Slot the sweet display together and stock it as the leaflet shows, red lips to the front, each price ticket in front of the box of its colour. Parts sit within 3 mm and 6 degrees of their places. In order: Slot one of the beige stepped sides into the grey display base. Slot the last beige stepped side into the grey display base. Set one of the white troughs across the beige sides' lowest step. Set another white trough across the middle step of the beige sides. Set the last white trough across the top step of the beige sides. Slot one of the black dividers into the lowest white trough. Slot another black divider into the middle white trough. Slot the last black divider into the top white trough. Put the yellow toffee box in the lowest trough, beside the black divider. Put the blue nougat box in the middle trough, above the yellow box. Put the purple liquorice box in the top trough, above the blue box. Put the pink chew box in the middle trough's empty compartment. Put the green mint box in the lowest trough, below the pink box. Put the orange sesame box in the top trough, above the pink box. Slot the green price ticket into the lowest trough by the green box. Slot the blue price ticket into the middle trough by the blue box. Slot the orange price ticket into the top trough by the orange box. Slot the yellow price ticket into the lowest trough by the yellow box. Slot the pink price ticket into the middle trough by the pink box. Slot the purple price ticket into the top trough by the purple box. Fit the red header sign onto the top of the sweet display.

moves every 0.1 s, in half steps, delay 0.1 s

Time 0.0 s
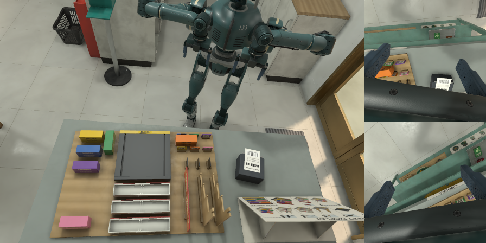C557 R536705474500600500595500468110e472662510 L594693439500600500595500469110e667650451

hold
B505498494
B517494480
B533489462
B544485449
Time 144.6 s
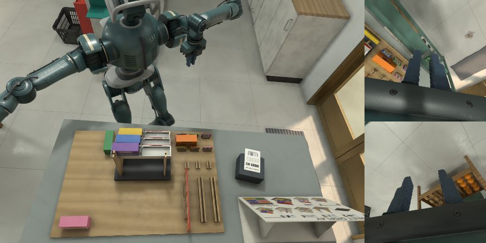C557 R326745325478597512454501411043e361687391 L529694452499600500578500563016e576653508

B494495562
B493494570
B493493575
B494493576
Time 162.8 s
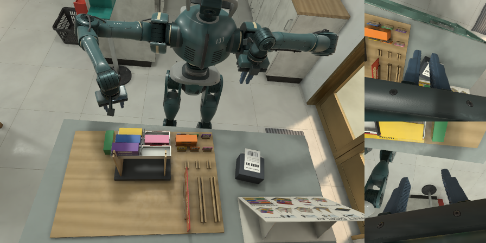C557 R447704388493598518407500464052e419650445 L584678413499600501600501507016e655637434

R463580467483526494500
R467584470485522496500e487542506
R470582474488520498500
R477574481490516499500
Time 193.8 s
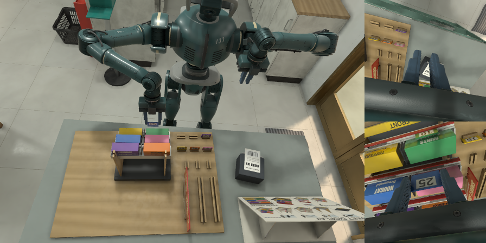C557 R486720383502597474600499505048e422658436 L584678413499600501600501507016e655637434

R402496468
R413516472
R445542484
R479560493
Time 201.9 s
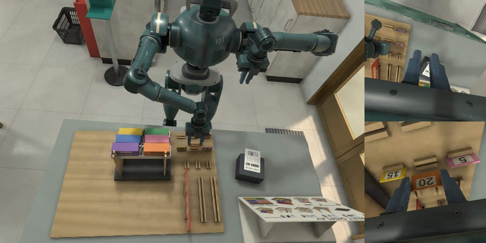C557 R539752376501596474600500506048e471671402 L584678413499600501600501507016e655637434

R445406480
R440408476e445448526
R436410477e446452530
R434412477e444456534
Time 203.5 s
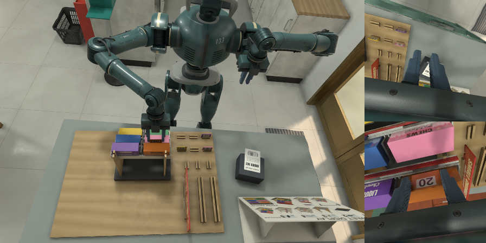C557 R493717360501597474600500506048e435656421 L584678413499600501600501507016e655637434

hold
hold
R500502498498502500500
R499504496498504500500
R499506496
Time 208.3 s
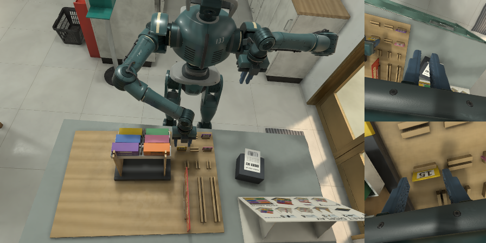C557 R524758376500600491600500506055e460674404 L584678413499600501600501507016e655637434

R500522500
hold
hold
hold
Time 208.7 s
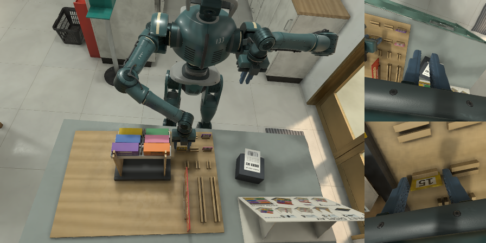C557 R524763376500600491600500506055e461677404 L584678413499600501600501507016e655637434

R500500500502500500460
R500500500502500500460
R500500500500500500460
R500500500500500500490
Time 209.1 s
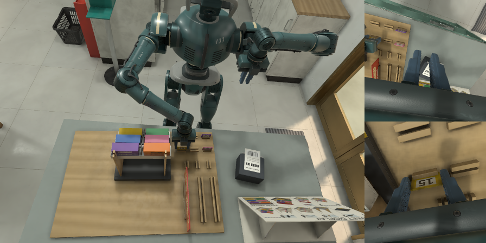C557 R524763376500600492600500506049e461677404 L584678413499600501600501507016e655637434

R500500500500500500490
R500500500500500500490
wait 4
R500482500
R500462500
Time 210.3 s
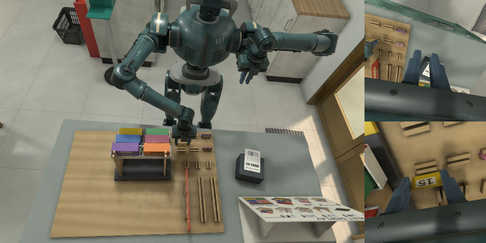C557 R524751376500600492600500506048e458671405 L584678413499600501600501507016e655637434

R482388505e473438520
R473392506e469440525
R451414511
R426440517
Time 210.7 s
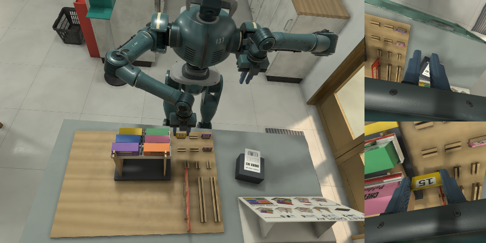C557 R520728377501600492600500506048e452658409 L584678413499600501600501507016e655637434

R404468522
R393486526
R389496526
R389498526e421510580
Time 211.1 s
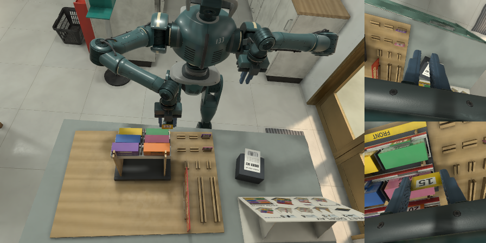C557 R502719381501600492600500506048e436656421 L584678413499600501600501507016e655637434

R389500526e427512585
R389500526
R389508526
R395522525
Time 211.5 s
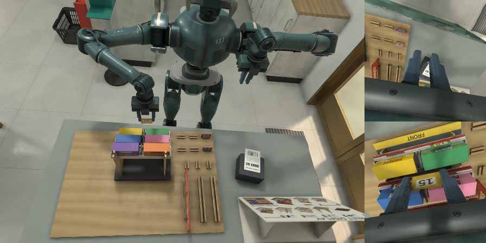C557 R478719387501600492600499506048e420659438 L584678413499600501600501507016e655637434

R426552519
R461580510
R486588502
R498578500e503512492
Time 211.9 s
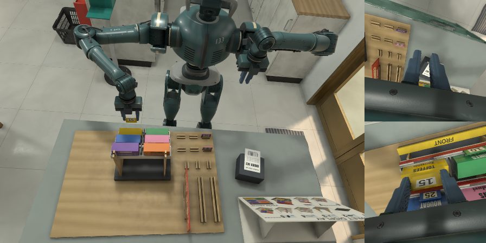C557 R462729391501600492600500506048e413667451 L584678413499600501600501507016e655637434

R502560500
R500542500
R500522500
hold
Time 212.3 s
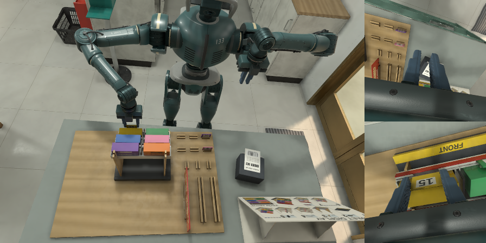C557 R462743391501600492600500506048e414669449 L584678413499600501600501507016e655637434

hold
R499502496
R499504494
R501506496
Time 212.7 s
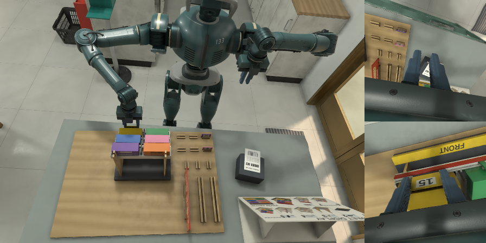C557 R462744391501600492600500506048e414669449 L584678413499600501600501507016e655637434

R502506498
R500506498500502502500
R500508498
R500512500500500500500
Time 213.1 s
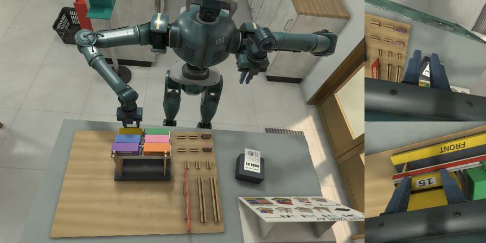C557 R462745390500600492600501505048e414670447 L584678413499600501600501507016e655637434

R500516500
R498516500
R498516500
R500510500
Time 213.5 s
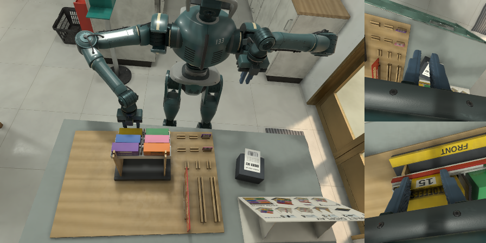C557 R462748390500600492600500505048e414670447 L584678413499600501600501507016e655637434

hold
hold
hold
hold
R500500500500500500510
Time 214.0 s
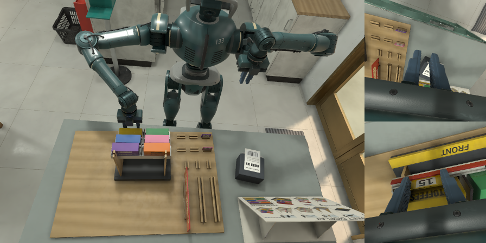C557 R462749390500600492600500505048e414671447 L584678413499600501600501507016e655637434

R500500500500500500507
hold
hold
R500492500
R500472500
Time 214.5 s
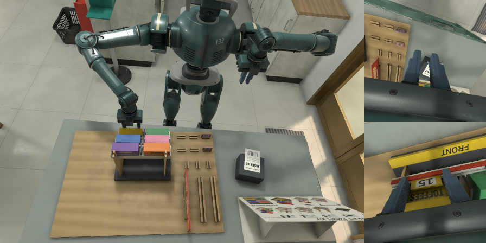C557 R462749390500600492600500505055e414671447 L584678413499600501600501507016e655637434

R500446498
R500424500
R516418498
R553438492498500500500e517470467
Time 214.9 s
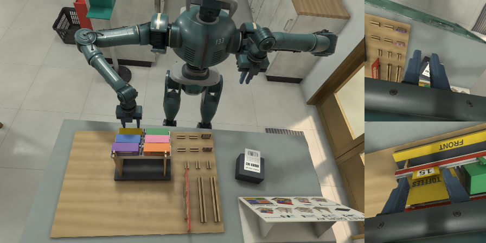C557 R462739390500600492600500505055e414669449 L584678413499600501600501507016e655637434

R587464487496500501500
R605486487494500501500
R609498486494500499500
R609504486494500499500
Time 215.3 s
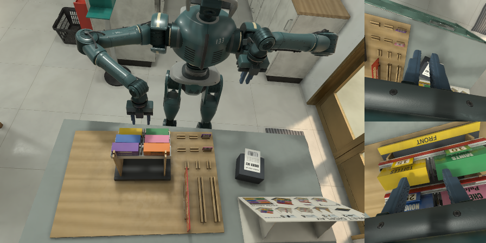C557 R477730388500599489600501505055e419663439 L584678413499600501600501507016e655637434

R609506486494500499500e567486420
R609506486494500499500e572484425
R607508486494500499500
R607512486494498499500
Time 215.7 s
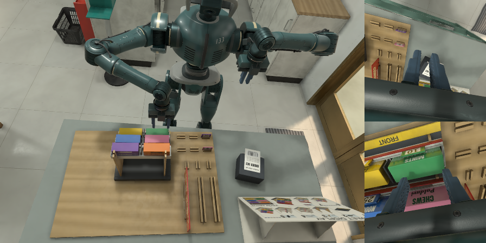C557 R500731385500599485600501505055e433660422 L584678413499600501600500507016e655637434

R605520487493498497500
R601534487
R595546488496500499500
R593552489494500499500
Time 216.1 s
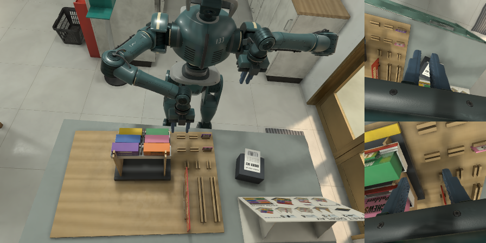C557 R522735382500598481600501506055e452662409 L584678413500600501600500507016e655637434

R591554489494500499500e592526468
R589554489494500499500e591532475
R585550488494500499500e584538482
R576546491e575536487
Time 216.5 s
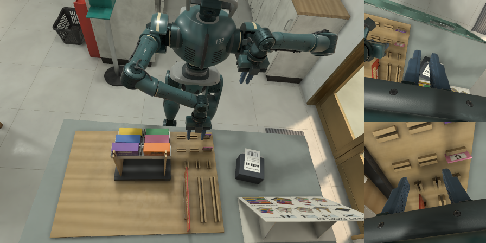C557 R541746379500597478600501505055e472669401 L584678413499600501600500507016e655637434

R560540493496500499500e564526495
R548530493e548522499
R533518493
R516510498498498500500
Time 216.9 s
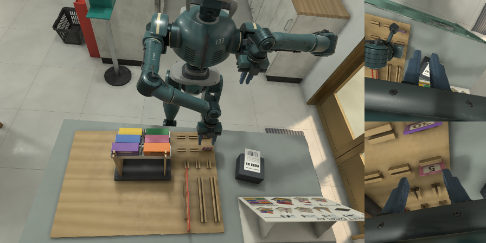C557 R555755378501597475600501505055e486675400 L584678413499600501600501507016e655637434

hold
hold
hold
hold
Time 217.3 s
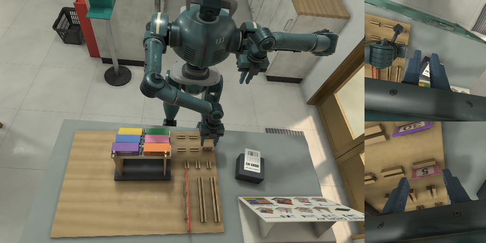C557 R557756377501597474600501506055e488676400 L584678413499600501600501507016e655637434

R500508498
R500518498
R500528500
R502532500
R500526500
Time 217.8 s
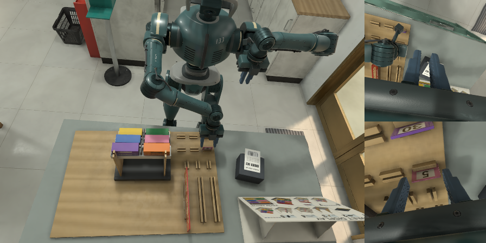C557 R557759377501597474600501506055e488678400 L584678413499600501600501507016e655637434

R500516500
hold
hold
hold
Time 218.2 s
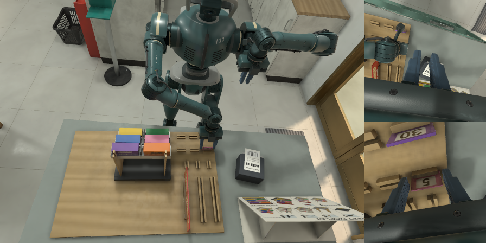C557 R557763377501597474600501506055e489680400 L584678413499600501600501507016e655637434

R500500500500502500460
R500500500500502500460
R500500500500500500460
R500500500500500500490
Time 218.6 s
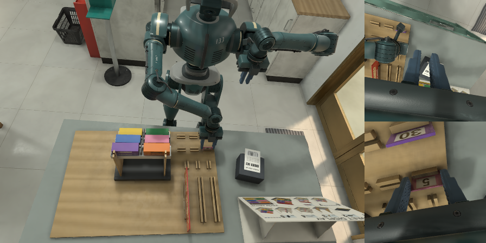C557 R557763377501597474600501505049e489680400 L584678413499600501600501507016e655637434

R500500500500500500490
R500500500500500500490
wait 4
R500484500
R498464500
R494444499
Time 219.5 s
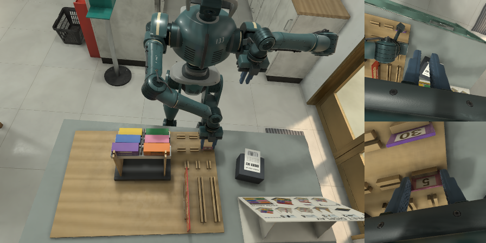C557 R557762377501597474600501505048e489680400 L584678413499600501600501507016e655637434

R486432500
R464424499
R441422498
R425424497
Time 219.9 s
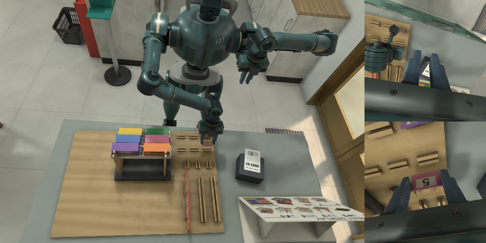C557 R554748377501597474600501505048e483671400 L584678413499600501600501507016e655637434

R421428497
R419432498
R417432498
R415432496
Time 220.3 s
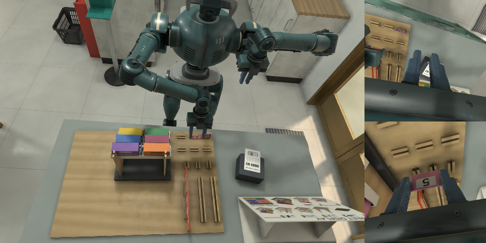C557 R537733377501597474600500505048e466662403 L584678413499600501600501507016e655637434

R415434496500502500500
R413440498
R411450499
R402474496
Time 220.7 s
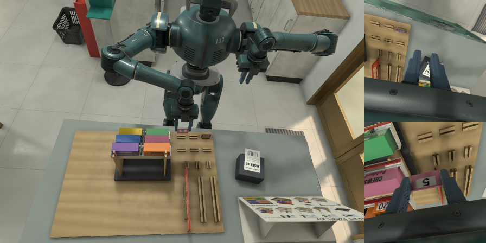C557 R520719376501596474600500505048e448655412 L584678413499600501600501507016e655637434

R398498497e423506558
R403520498
R417536498
R451552499
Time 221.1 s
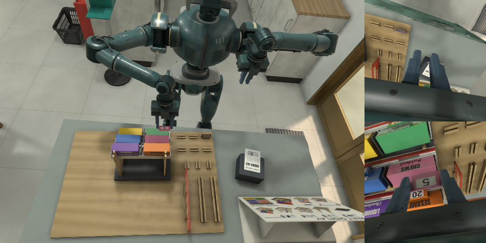C557 R499717376502596474600500505048e432657424 L584678413499600501600501507016e655637434

R484560498
R500554500
R500540500
R500520500
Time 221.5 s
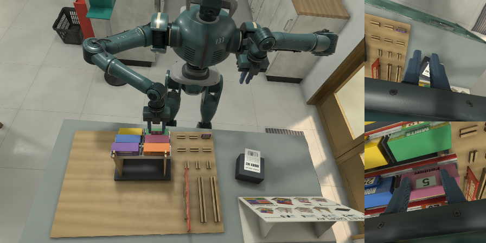C557 R493728376501597474600500504048e429662426 L584678413499600501600501507016e655637434

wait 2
R500500500
hold
R500502498
R500504498
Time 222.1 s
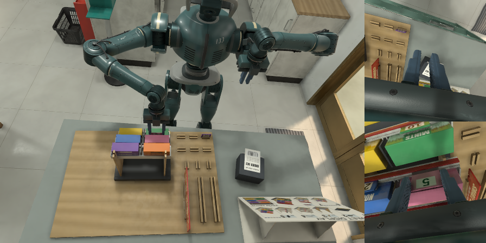C557 R493731376501597474600500504048e429664426 L584678413499600501600501507016e655637434

R500506498498502500500
R500506498
R500508498500500500500
R500510498
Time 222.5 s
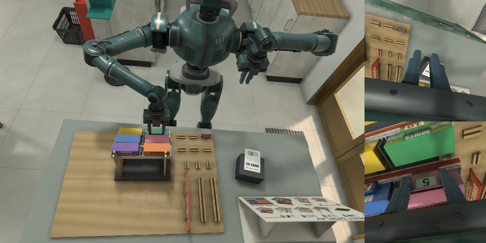C557 R493732375501596473600500503048e429664426 L584678413499600501600501507016e655637434

R500514500
R500516500
R500516500
R500514500
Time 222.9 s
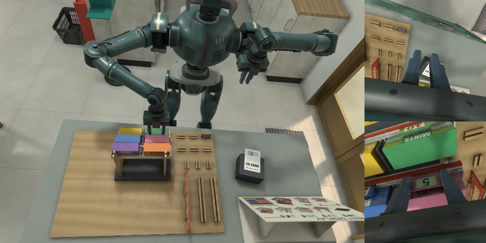C557 R493735375501596474600500504048e429665425 L584678413499600501600501507016e655637434

hold
hold
R500502500
hold
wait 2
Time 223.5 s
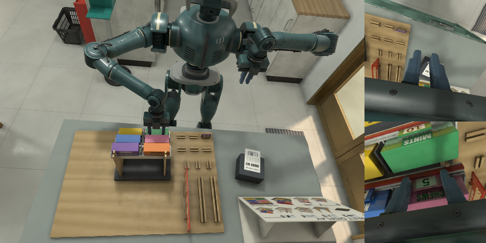C557 R493737375501596473600500504048e429666425 L584678413499600501600501507016e655637434

R500502500500500500510
R500502500500500500507
hold
hold
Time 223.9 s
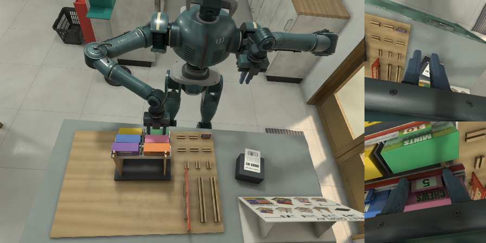C557 R493737375501596473600500504055e429666425 L584678413499600501600501507016e655637434

R500486500
R500462500e501476504
R504434499
R510414503
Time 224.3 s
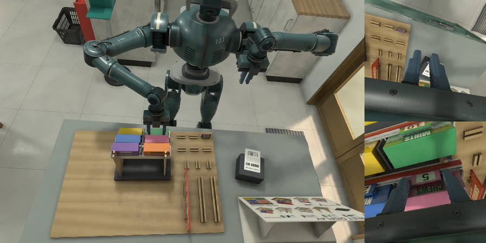C557 R493732375501596473600500504055e429664425 L584678413499600501600501507016e655637434

R534432511
R570478524
R597522530
R604544533e578506436
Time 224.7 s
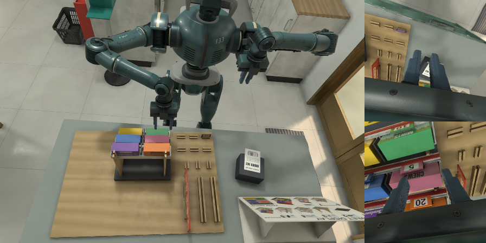C557 R503722379501596473600500504055e433658423 L584678413499600501600500507016e655637434

R602552534502498500500e582510440
R598556534e583516446
R596558533
R594562533
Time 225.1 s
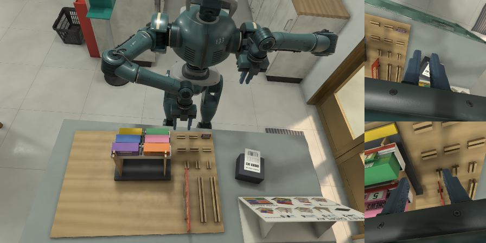C557 R524733385500597474600501505055e450660410 L584678413499600501600500507016e655637434

R593564531
R591566531
R585560528
R574554526500498498500
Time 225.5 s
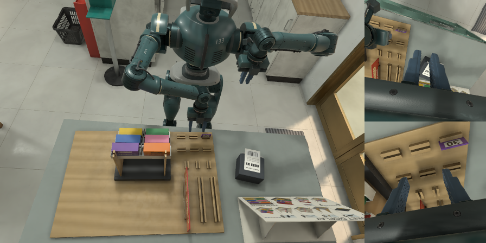C557 R543747392500597474600501504055e470669402 L584678413499600501600500507016e655637434

R562544521
R547534517
R530522510
R513510504
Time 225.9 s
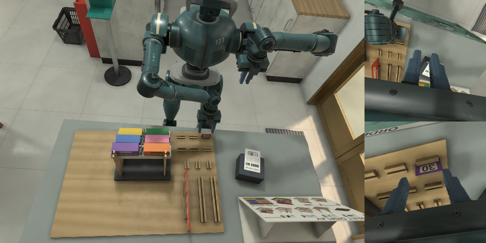C557 R555755396501597474600501505055e485676400 L584678413499600501600500507016e655637434

hold
hold
R500508500
R500518498
R500528498
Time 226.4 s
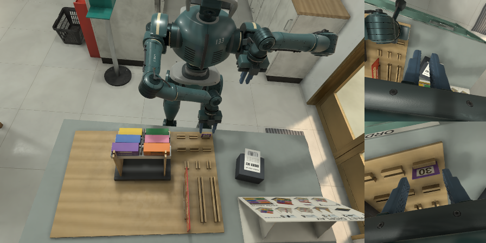C557 R556756396501597474600500505055e486678400 L584678413499600501600501507016e655637434

R502532500
R500526502
R500516500
hold
